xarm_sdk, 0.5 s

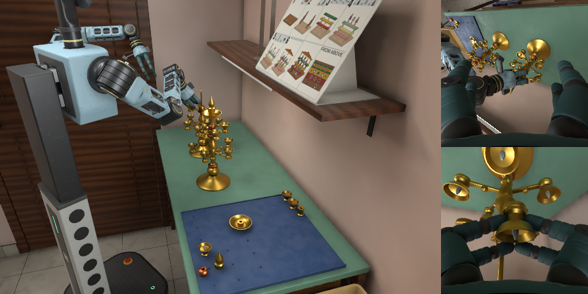R 586 17 251, 49 -9 -87, 17 99 0, 15, tips 19 -14 109, 19 17 109, -19 8 105, -19 -8 105. L 460 201 420, -2 -59 -81, 56 66 -50, 112, tips 19 66 131, 19 -66 131, -19 -66 131, -19 66 131. Base. Camera -369 -1130 782, 63 63 -45, 71 -71 -1
right.set_servo_cartesian([585.6, 17.0, 251.4, -179.9, 29.9, 170.3])
right.set_gripper_position(115)
right.move_thumb(18.6, -14.4, 109.0)
right.move_index(18.6, 16.9, 109.0)
right.move_middle(-18.6, 7.9, 105.2)
right.move_ring(-18.6, -8.1, 105.3)
left.set_servo_cartesian([460.1, 201.0, 420.3, -148.4, 18.7, 151.1])
left.set_gripper_position(850)
left.move_thumb(18.6, 66.1, 131.0)
left.move_index(18.6, -66.1, 131.0)
left.move_middle(-18.6, -66.1, 131.0)
left.move_ring(-18.6, 66.1, 131.0)
base.move(0.0, 0.0, 0.0)

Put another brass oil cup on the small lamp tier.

right.set_servo_cartesian([579.7, 17.0, 253.9, -180.1, 30.1, 167.7])
right.set_gripper_position(312)
right.move_thumb(18.6, -29.6, 112.1)
right.move_index(18.6, 31.0, 113.3)
right.move_middle(-18.6, 25.8, 110.9)
right.move_ring(-18.6, -25.9, 111.0)
left.set_servo_cartesian([460.1, 201.0, 420.3, -148.4, 18.6, 151.1])
base.move(-0.1, -0.1, 0.0)
